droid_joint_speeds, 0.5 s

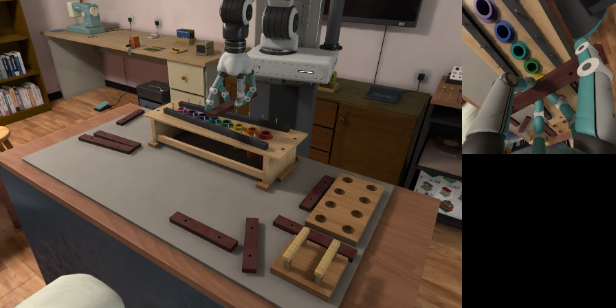R joints 3 9 127 -1 44 -78, 462 -27 207, 0 -2 -100, 25 97 -2, 30, tips 0 -23 146, 90 -29 145, 13 19 146, -13 19 146, -90 -29 145. Torso joints 711. Base. Camera 1354 310 571, -81 -32 -50, -36 93 0

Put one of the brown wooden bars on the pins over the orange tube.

[-0.30, 0.17, -0.07, 0.00, -0.11, 0.28, 0.90, 0.000, 0.000, 0.000, 0.000, 0.000, 0.000, 0.000, 0.000, 0.000, 0.000, 0.000, 0.000, 0.000, 0.000, 0.000, 0.000, 0.000, 0.000, 0.000]
